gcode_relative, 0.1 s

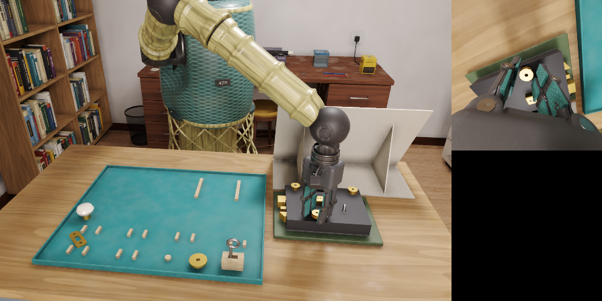R 839 89 77, -1 0 -100, -85 -52 0, 33. Base. Camera 1492 -305 641, -85 21 -48, 24 97 0

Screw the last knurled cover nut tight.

G91 G1 X0.0 Y0.0 Z0.0 A-0.1 B0.0 C11.8 S32.8
